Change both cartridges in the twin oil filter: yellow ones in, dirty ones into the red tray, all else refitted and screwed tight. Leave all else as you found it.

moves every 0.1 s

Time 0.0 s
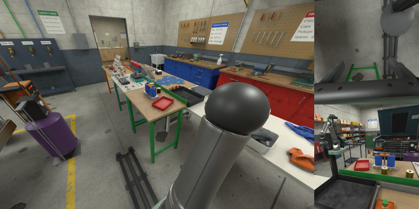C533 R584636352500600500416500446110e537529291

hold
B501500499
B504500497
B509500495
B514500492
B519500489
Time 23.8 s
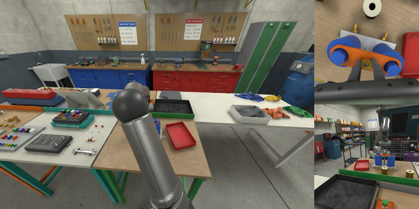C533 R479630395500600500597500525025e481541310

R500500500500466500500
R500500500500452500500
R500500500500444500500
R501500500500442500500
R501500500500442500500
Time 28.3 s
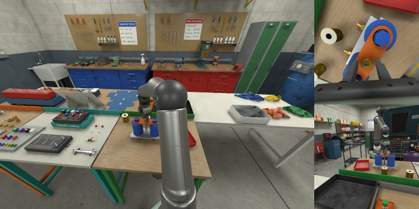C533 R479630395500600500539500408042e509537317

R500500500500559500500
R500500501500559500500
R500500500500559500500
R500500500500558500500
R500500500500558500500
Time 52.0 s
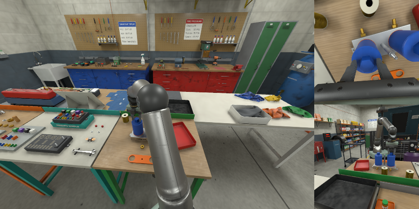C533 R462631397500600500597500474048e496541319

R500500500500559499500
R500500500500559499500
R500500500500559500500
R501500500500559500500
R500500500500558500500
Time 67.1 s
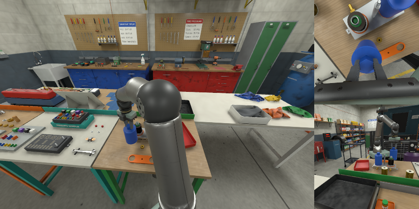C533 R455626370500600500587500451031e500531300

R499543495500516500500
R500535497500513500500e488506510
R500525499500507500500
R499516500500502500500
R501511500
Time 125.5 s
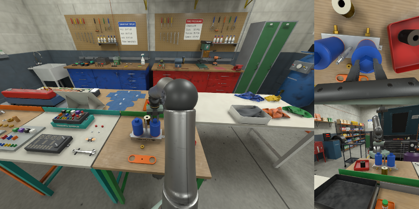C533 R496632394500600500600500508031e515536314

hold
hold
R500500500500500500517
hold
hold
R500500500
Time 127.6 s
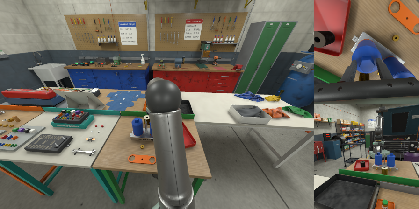C533 R496632394500600500419500442048e503536312

R500500500500559500500
R500500500500559500500
R500501500500559500500
R499501500500559500500e485503499
R500500500500559500500
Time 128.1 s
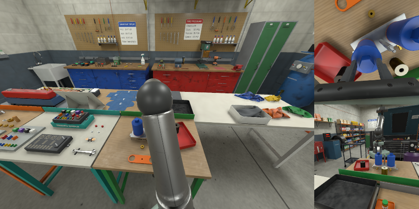C533 R496632394500600500418500558048e497536311

R500500500500559500500
R500500500500559500500
R500500500499558500500
R500500500500559500500
R500500500500559500500
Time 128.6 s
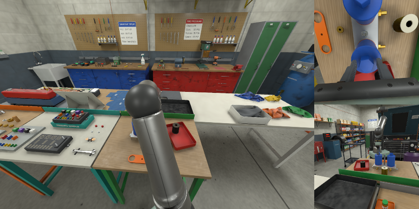C533 R496632394500600500516500599048e489538311

R499500500500559500500
R500500500500558500500
R500500500500558500500
R500500500500552500500
R500501500500541500500e483508500
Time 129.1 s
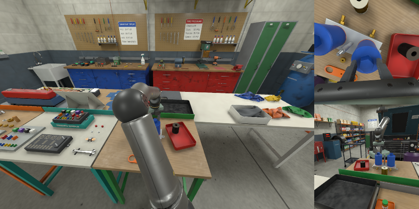C533 R496632394500600500595500532048e481542310

R500500500500526500460
R500500500500511499460
R501500500500502500467
hold
R500500500500493500500
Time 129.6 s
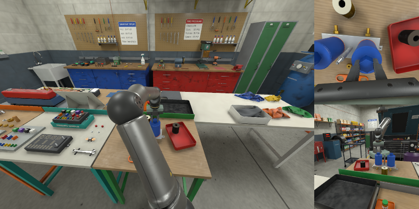C533 R496632394500600500600500509031e477543310

R500500500500481500500
R500500500500466500500
R501500500500452500500
R501500500500444500500
R501500500500442500500
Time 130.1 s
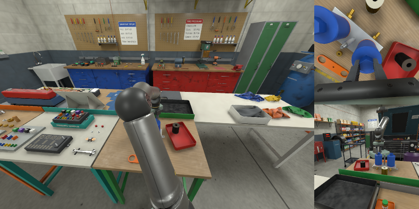C533 R496632394500600500570500572031e484540311

R501500500500441500500
R501500500500441500500
R501500500500442500500
R501500501500442500500
R501500501500441500500
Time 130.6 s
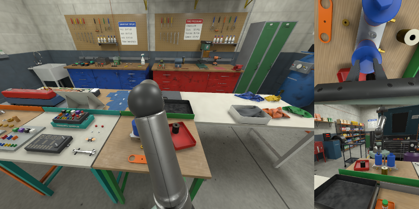C533 R496631394500600500466500594031e493537311

R501500501500441500500
R501500501500441500500
R501499501500441500500
R501499501500442500500
R501499501500441500500
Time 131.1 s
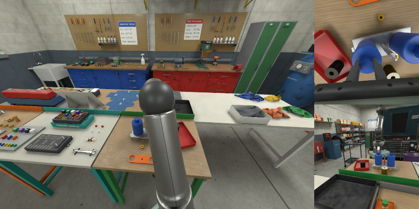C533 R496631394500600500400500510031e500536311

R500499501500441500500
R500499501500441500500
R500499501500441500500
R500499501500441500500
R500499501500442500500
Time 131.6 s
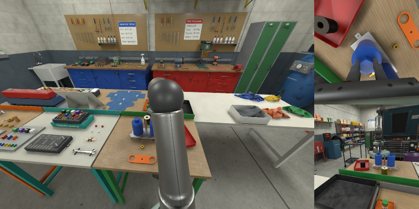C533 R496631394500600500448500414031e506535312

R500499501500442500500
R500499501500441500500
R499499501500441500500
R499499500500441500500
R500499500500441500500
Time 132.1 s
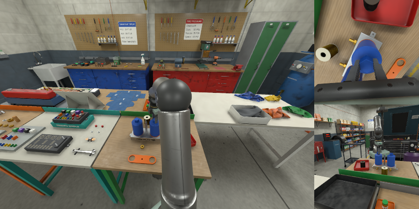C533 R496631394500600500554500416031e511535313

R500499500500441500500
R500499500500441500500
R500499500500448500500
R500499500500460500500e503500501
R500499500500474500500
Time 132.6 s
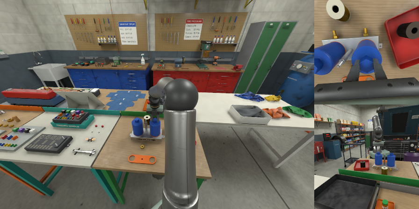C533 R496631394500600500600500493031e515535313

hold
R500499500500498500500
hold
hold
R500499500500500500517
hold
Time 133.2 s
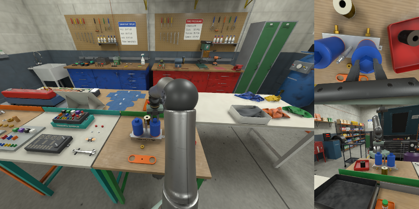C533 R496631394500600500600500509045e515535313

hold
hold
R500501500500507500500
R500501500500519500500
R500500500500533500500
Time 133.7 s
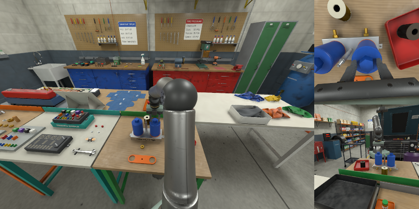C533 R496631394500600500599500489048e514535313

R501500500500548500500
R500500500500556500500
R500500499499558500500
R500500500499559500500
R500500500500559500500
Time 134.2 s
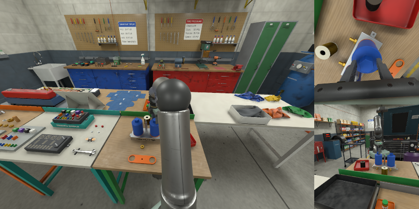C533 R496631394500600500538500408048e510535313

R500500500500558500500
R500500500500559500500
R500500500500559499500
R500500500500559500500
R500500500500559500500
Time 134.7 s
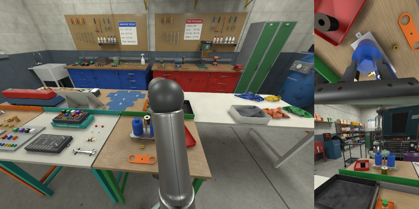C533 R496631394500600500433500425048e505535312

R500500500499559500500
R499500500500558500500
R500500500500558500500
R500500500500559500500
R500501500500559500500
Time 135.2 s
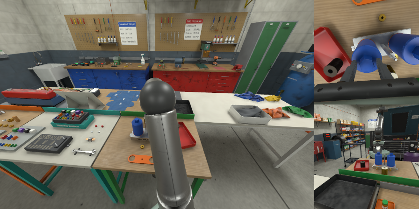C533 R496631394500600500401500516048e500536311

R500501500500559500500
R500500500500559500500e485503499
R500500500500559500500
R499500499500559500500
R500500500500559500500
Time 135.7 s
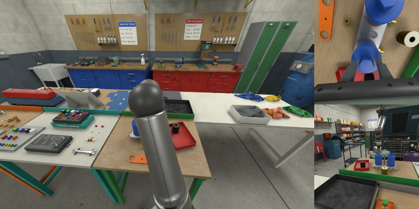C533 R496631394500600500483500599048e492537311

R500500500500559500500
R500500500500559500500
R500500500500558500500
R500500500500558500500
R500500500500559500500
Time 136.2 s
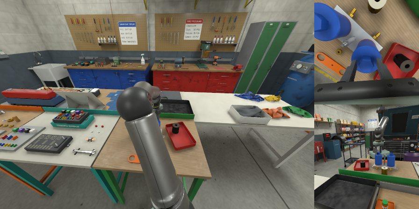C533 R496631394500600500574500567048e484540310

R500500500500553500500
R500500500500540500500
R500500500500525500460
R500501500500511500460
R500501500500502500461
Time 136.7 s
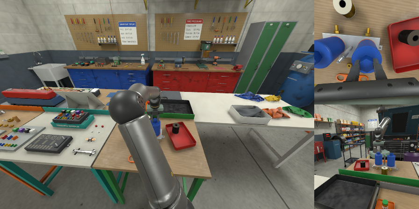C533 R496631394499600500600500509031e479542310

hold
R500501500500493499500
R500500500500481499500
R500500500500466500500
R500500500500452500500
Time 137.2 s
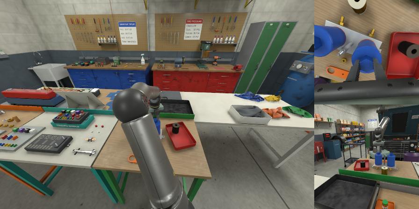C533 R496631394500600500593500536031e481541310

R501500500500444500500
R501500500500442500500
R501500500500441500500
R501500500500441500500
R501500501500441500500
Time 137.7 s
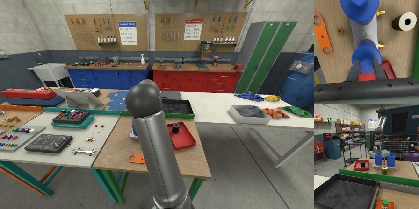C533 R496631394500600500499500600031e491538310

R501500501500441500500
R501500501500441500500
R501500501500442500500
R501500501500441500500
R501500501500441500500
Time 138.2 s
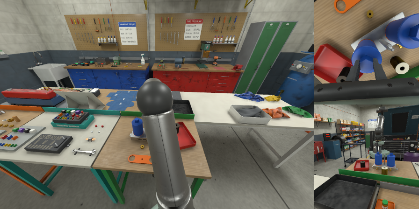C533 R496630394500600500409500542031e498536311

R500500501500442500500
R500500501500442500500
R500500501500441500500
R500500501500441500500
R500500501500441500500
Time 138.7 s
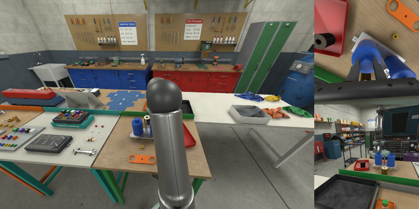C533 R496630394500600500422500437031e504535311

R500500501500441500500e506500501
R500500501500441500500
R500500501500442500500
R500500501500442500500
R500500501500441500500
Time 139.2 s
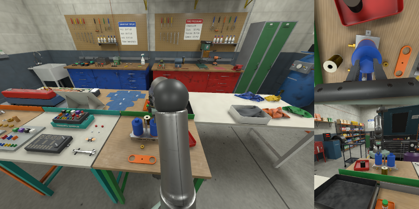C533 R496630394500600500523500403031e508535312

R500500501500441500500
R500499500500441500500
R500498500500441500500
R500498500500441500500
R500497500500448500500
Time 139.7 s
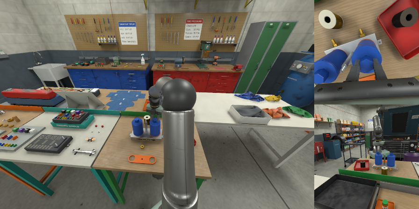C533 R496630394500600500595500468031e513535313

R500497500500460500500
R500496500500475500500
R500497500500489500500
hold
hold
hold
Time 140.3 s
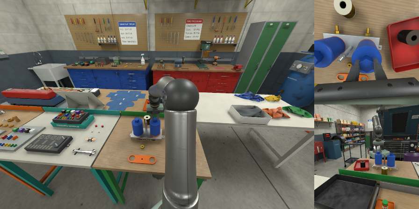C533 R496629394500600500600500509031e515535313

R500494500
R500486500
R500470500
R500456500
R500449500
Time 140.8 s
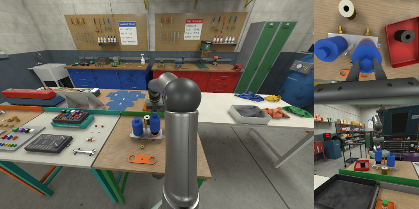C533 R496617394500600500600500508031e515533309

R500450498500501500500
R501459490500506500500
R502470480500511500500
R503487468500514500500
R504503459500516500500
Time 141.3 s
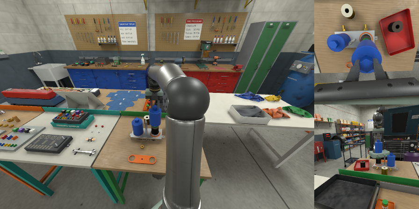C533 R496598385500600500600500494031e515529297

R505520459500518500500
R504534465499519500500
R502543473499518500500
R502546480500518499500
R502549487500519500500
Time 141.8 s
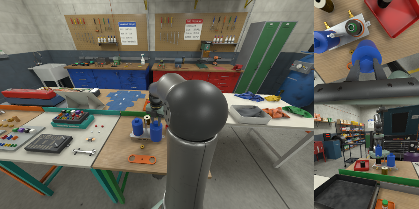C533 R498617368500600500592500460031e515526285

R501549492499518500500
R500543495499515500500
R500535498500512500500
R500525499500507500500
R500516500
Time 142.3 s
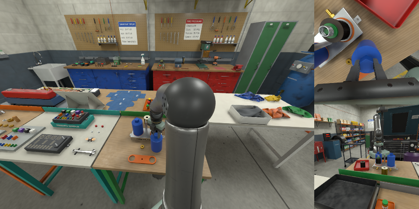C533 R499639366500600500578500438031e514528294

R500511500
R500508500
R500504500
hold
hold
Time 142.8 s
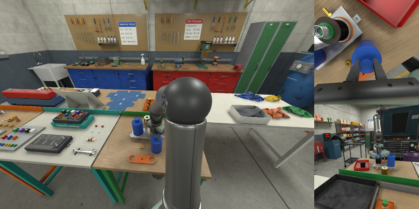C533 R499643366500600500578500438031e514528296

R500502500500500500519
hold
hold
hold
hold
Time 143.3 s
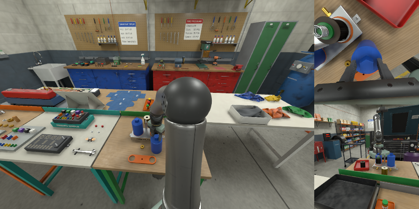C533 R499643365500600500578500438050e514528296

R500496501
R500492501
R500487500
R500484501500502500500
R499482509500512500500
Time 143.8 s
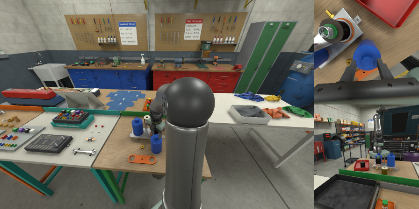C533 R499638366500600500578500437050e514528293

R498482521500524500500
R496485534500534500500
R496488543500541500500
R496492546500543500500
R496497543500540500500
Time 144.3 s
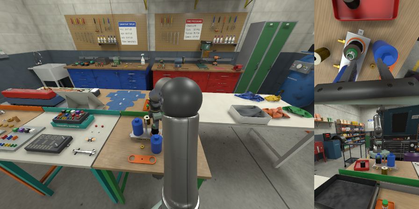C533 R497630385500600500524500403050e512531305

R496503531500530500500
R498506518500519500500
R500504507501509500500
R500502502
hold
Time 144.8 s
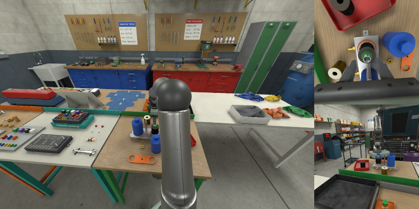C533 R496632394500600500491500400050e510535313

hold
R500506499
R501512499
R500519500
R500522500
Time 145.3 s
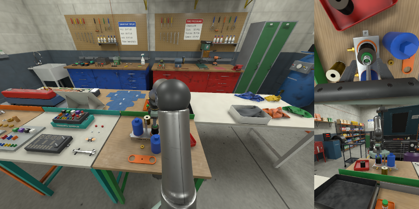C533 R496635394500600500492500400050e510536315

R500520500
R500514500
R500507500
hold
R500500500
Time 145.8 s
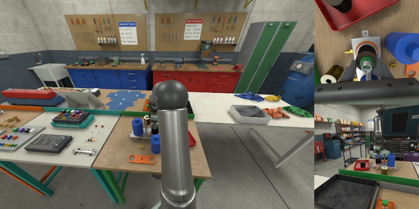C533 R496643394500600500492500400050e510538317

R500500500500500500460
R500500500500500500460
R500500500500500500460
R500500500500500500490
R500500500500500500490
R500500500500500500490
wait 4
R500497500
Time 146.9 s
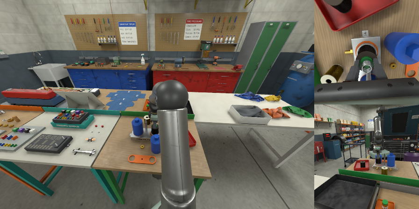C533 R496643394500600500492500400032e510538317

R500494500
R500490500
R499487502
R495486511
R489487522
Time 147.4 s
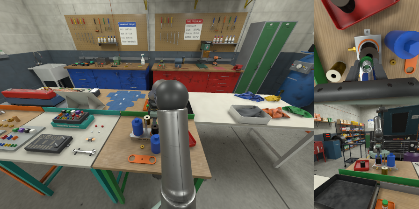C533 R494637397500600500492500400032e510537317

R483492535
R478496544
R476500549
R477503548
R478509546
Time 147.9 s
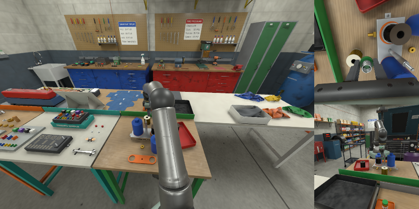C533 R482636421500600500492500400032e504551335

R480514543
R485516530
R493515515
R498508505
hold
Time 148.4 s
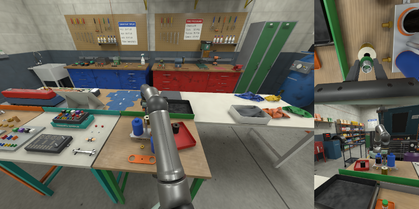C533 R477643432500600500492500400032e499566346

R500500500
hold
R501501500
R500506499
R500511499
R500515499
